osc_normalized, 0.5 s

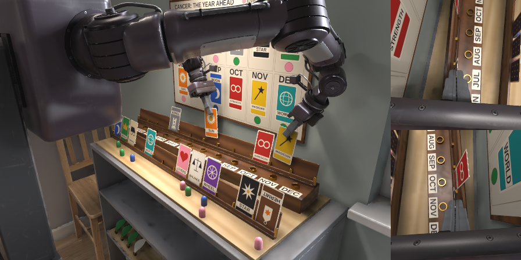R 596 -290 1095, 2 53 -85, 100 0 2, 0. L 608 43 1096, -6 -53 -85, -100 1 7, 0. Base. Camera -193 -675 1428, 66 66 -36, 70 -71 -2

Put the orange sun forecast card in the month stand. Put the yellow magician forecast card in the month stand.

[0.022, 0.000, -0.009, 0.000, 0.000, 0.000, 1.00, 0.021, 0.000, -0.008, 0.000, 0.000, 0.000, 1.00, 0.000, 0.000, 0.000]
